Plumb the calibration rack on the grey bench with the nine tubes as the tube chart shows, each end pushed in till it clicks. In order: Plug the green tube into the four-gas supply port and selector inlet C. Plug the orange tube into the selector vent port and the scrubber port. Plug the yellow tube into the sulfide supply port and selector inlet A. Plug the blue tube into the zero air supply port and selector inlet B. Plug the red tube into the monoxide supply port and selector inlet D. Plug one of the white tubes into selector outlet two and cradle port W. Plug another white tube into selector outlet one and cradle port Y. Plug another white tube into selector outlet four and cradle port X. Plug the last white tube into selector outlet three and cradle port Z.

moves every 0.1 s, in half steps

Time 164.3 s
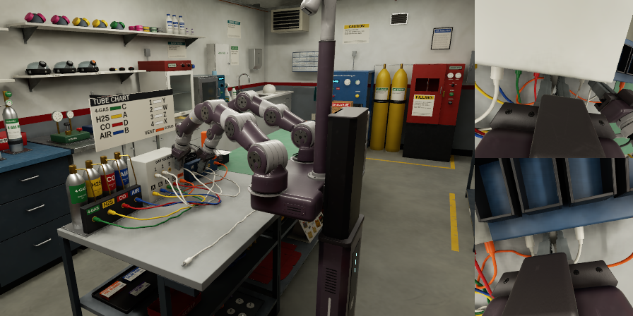C516 R448644681464591521551500586014e510545638 L425625645476588541549474583015e477547570

R500498498500500500500 L500498498500500500500
hold
hold
hold
R502498498 L502498498
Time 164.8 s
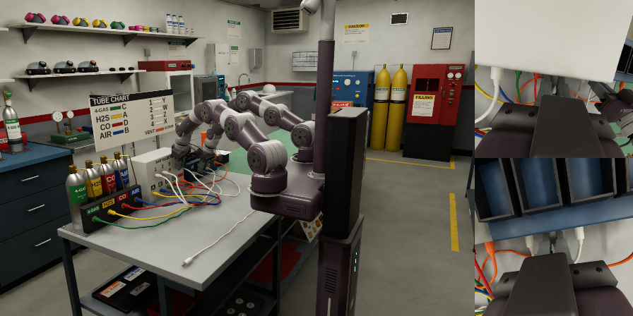C516 R448644681465591521551500586014e511545637 L425625645477588541549474583015e478547570

hold
hold
hold
R502498498500500500510 L502498498500500500510
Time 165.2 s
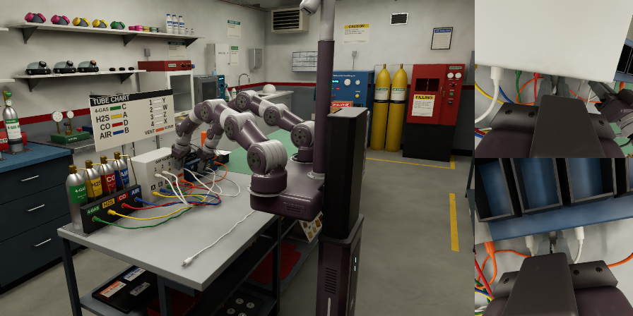C516 R448644681464591521551500586014e511545637 L425625645476588541549474583017e478547570

R502498498500500500509 L502498498500500500509
hold
hold
L501496496
R507486493 L504488491
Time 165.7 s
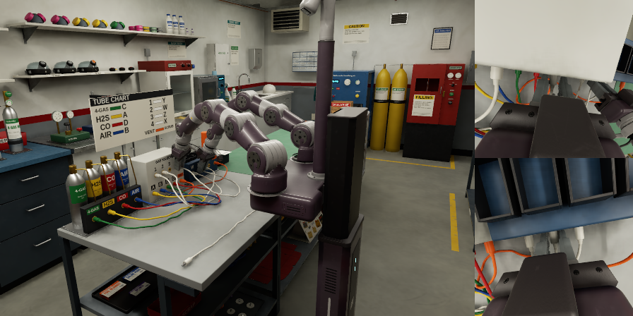C516 R448644682465591521551500586023e511545637 L426625645476588541549474583024e478546570

R516474489 L511476482502498502500
R529464482500504500500 L520466466500496500500
R542464476498510498500 L524462446496492499500
R554470471495520497500 L523470420489482496500
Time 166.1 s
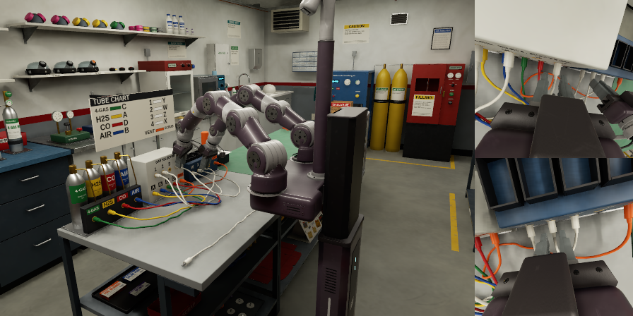C516 R454638679465591522553500585023e514537635 L429619639475588540546475585024e481537566

R563480469493528493500 L520482392482472493500
R571490466490534490500 L517492375478466492500
R577494465490540490500 L517494364476462492500
R584496461492544489500 L520498360476458492500
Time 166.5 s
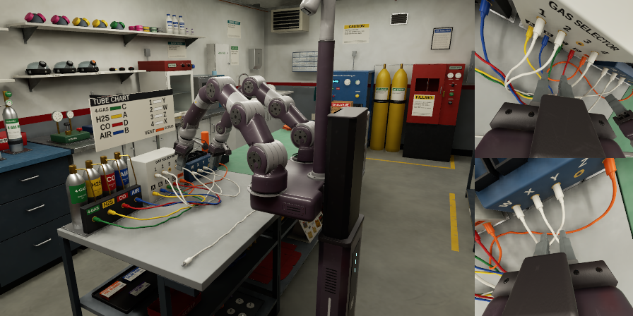C516 R468635672475594523572502569023e519528631 L433616614472594522524485596024e485524556

R590498460494546491500 L524500359478458494500
R592500460497544493500 L524506359481460496500
R590502462499542494500 L524512363485460497500
R585504465501540496500 L526518363487460498500
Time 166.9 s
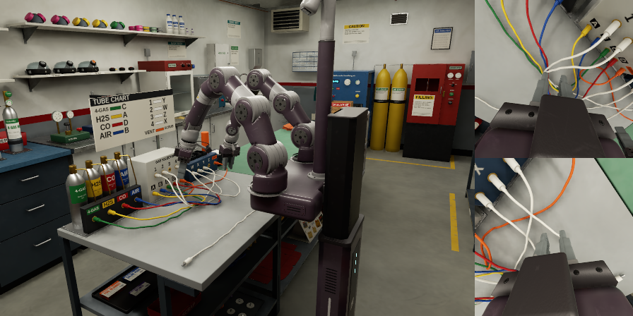C516 R487635664487596526590500544023e524521626 L437618586472596503495495600024e489516546

R579504468502536498500 L529522364488462502500
R579504468504534497500 L529526366491462504500
R581506468504534499500 L530528370493464505500
R581508466506534499500 L530528370493464505500
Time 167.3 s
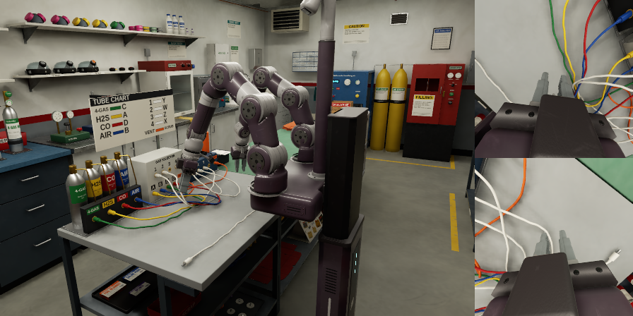C516 R501636658494595530597499523023e531519621 L442623562471595492472500596024e492513537

R585508465506536499500 L531530368495464505500
R585506465508534498500 L530532370495464507500
R587506467508534498500 L532532370495464507500
R587508467506536499500e523504481 L532530372493464507500e511520453
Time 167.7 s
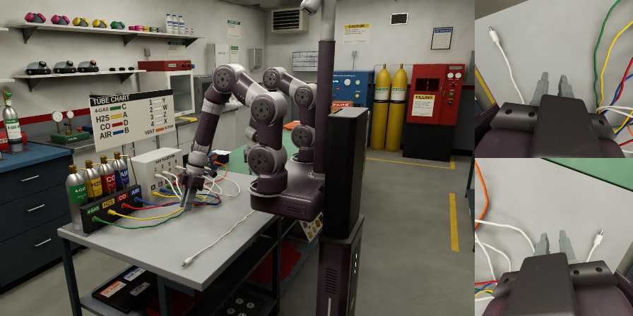C516 R521638650503593535600498495023e541520614 L449630531471594481446500584024e494515527

R587508465506536499500e506494497 L532530372493464507500e504520456
R583508468506534499500e496492501 L531532376495464507500e498520456
R581510468508534498500e494496503 L531532376495464507500e497524454
R568514473506532499500 L523532390495466505500
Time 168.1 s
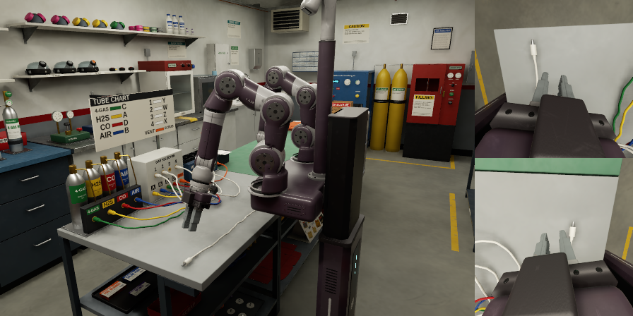C516 R539640643513592538595499470023e542519613 L456637505473592472426500568024e495519517

R555520477504530499500 L514534406495468505500
R536526485504526499500 L502534428496474503500
R519528492502522500500 L493530452496480503500
R506520499500514500500 L491520475496486501500
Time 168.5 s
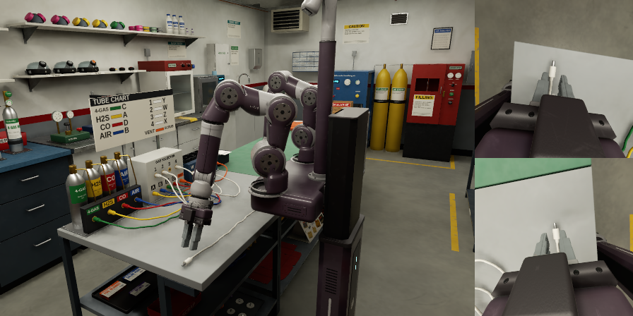C516 R547645640520591537589500453023e544524611 L457644490477591466416499554024e492527510

L494508491
L498500498
L502498500500500502500
hold
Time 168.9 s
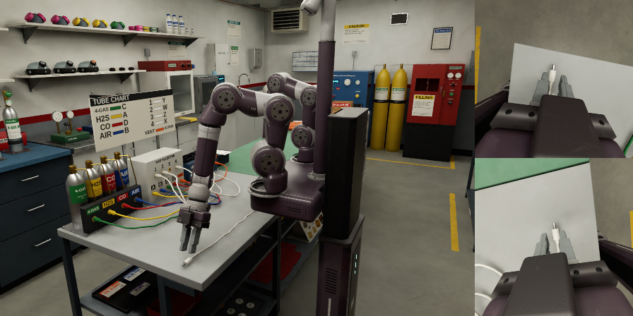C516 R547646640521591536586500450023e544525612 L456646488478591464414499550024e491528510

hold
hold
L500500500
hold
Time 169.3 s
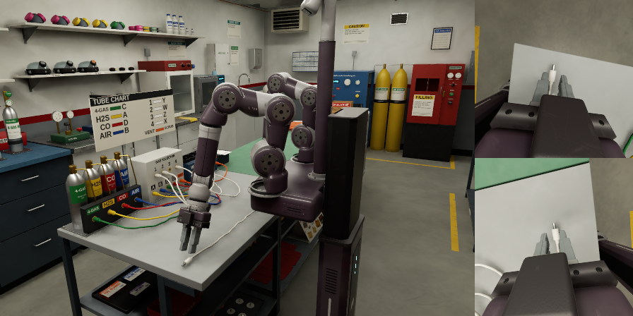C516 R547646640521591536586500450023e544525612 L456646488478591464413499550024e491528510

R501500504
hold
hold
hold
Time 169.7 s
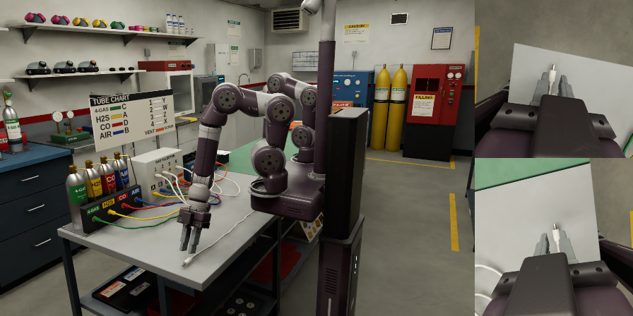C516 R547646640521591536586500450023e544525612 L456646488478591464414499550024e491528510

R501514496 L502510500498500498500
R503528493500498498500 L504522497
R503532495 L502530498
R502530498 L502528500
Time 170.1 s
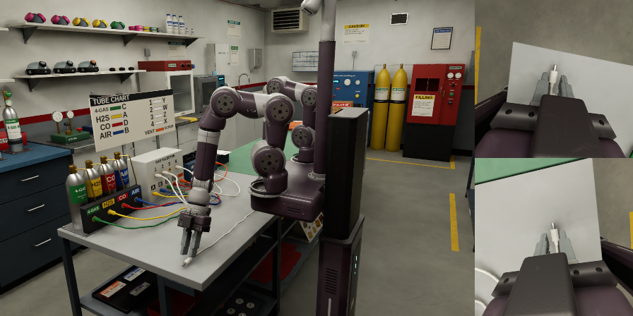C516 R547651640522591536587499450023e543530612 L456650488479591463413500550024e489532510

R500524500 L502522500
R500516500 L502514500
R502508500 L502510500
R502504500 L500504500
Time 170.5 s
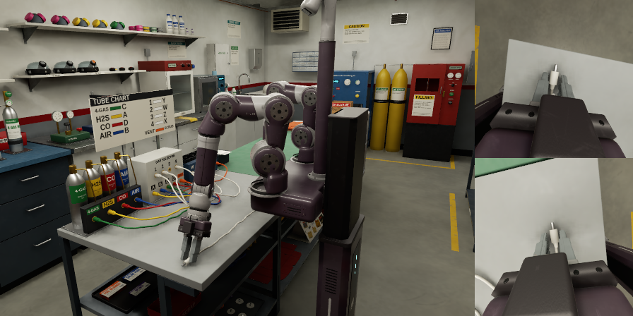C516 R547655640522591536587499450023e543534612 L456654488479591463413500550024e489536510

R500502500 L500502500
hold
hold
R500502500500500500477 L500500500500500500477
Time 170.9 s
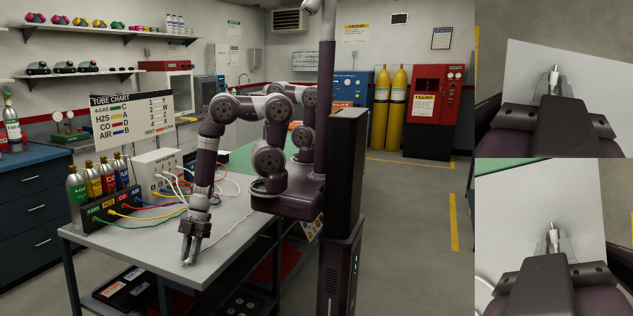C516 R547655640522591536587499450023e543534612 L456654488479591463413500550024e489536510

hold
hold
hold
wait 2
R496486499 L501482506500502500500
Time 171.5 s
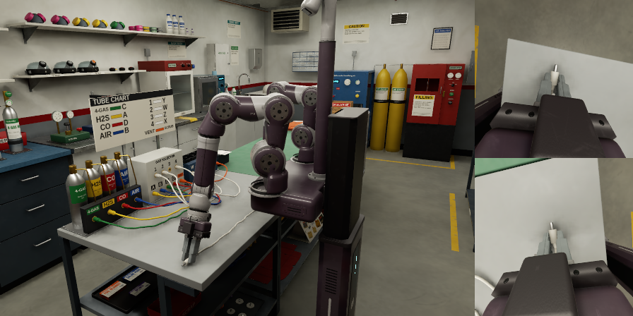C516 R547655639522591536587499450014e543534612 L456654488479591463413500550015e489536510

R489470498502498502500 L496464513
R480462500502494502500 L481448528500506498500
R470462504500492500500 L465440541500510498500
R457458508498488500500 L454432556500512500500
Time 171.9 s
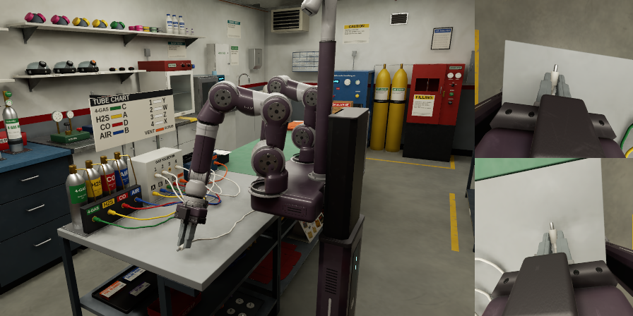C516 R542647640520590538589500455014e543528609 L451643495477590464416500555015e489527513

R450458514500484500500 L447428565502514500500
R443460521500480500500 L449428575502518498500
R441464530498476498500 L453436584504522497500
R440472538498470498500 L463450603506530497500
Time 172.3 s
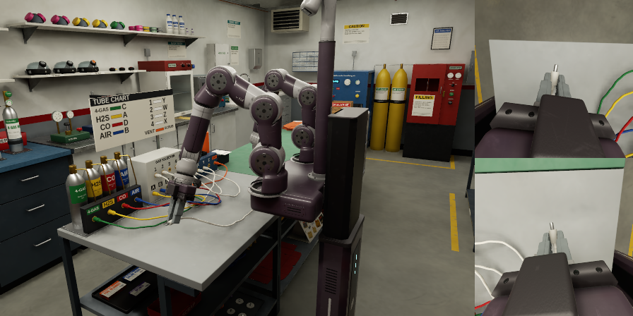C516 R529639645514591540595499469014e541521610 L441629511473591469425500566015e488516520

R441482544498468498500 L474464619507536497500
R442488550497464496500 L484476629507540497500
R441494554495462497500 L491486634509542496500
R440496558495460497500 L494490636511544496500
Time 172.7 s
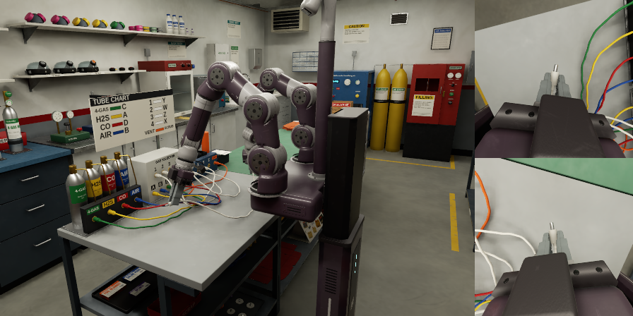C516 R516638656506592539600496496014e536521616 L438624538468593481447499585015e489512529

R440496558495458497500 L496490635511544494500
R440496558495458497500 L497490633511544494500
R442496556497460496500 L497490633511542494500
R442496556497460496500 L498488635511542496500
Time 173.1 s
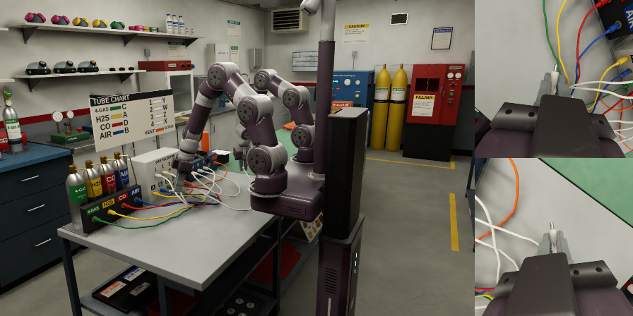C516 R503638668497593536596493526014e531522625 L437622566469595497475495597015e488513538

R440496556495458497500 L498488635511544496500
R440496556495458497500 L498488635511544494500
R439496555495458497500 L498488635511544494500
R441496554495460497500 L499488633511542496500
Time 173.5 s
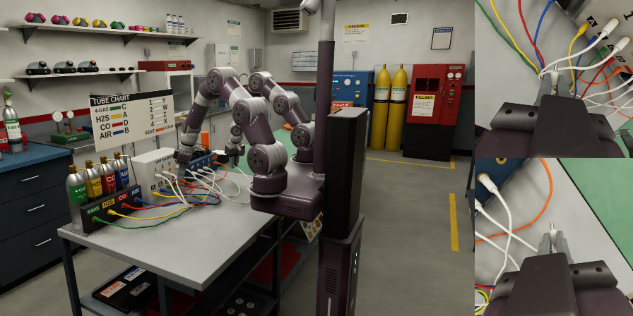C516 R490637680490595530584492554014e526525634 L436620594474596512505489599015e487517548

R441496554497460496500 L499488633511542496500
R446500547500464500500 L494494617510540498500
R449504540501468504500 L487500602511536502500
R450508538503470506500 L481506583511530506500
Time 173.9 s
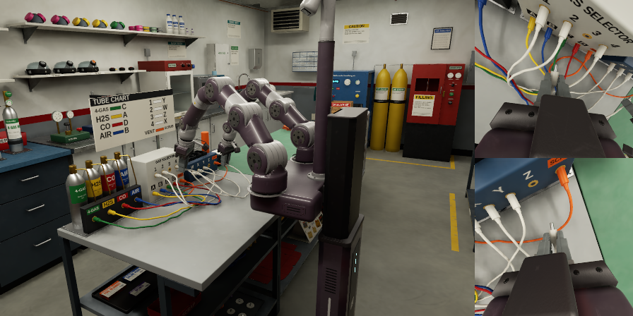C516 R479638691483595526568492573014e523532640 L434619618479595524531484594015e484526558

R452512536506472509500 L474512566510524510500
R455516533508474511500 L469518553509520513500
R457518531511478512500 L466518545509518515500
R462516526511482512500 L468518537509516513500
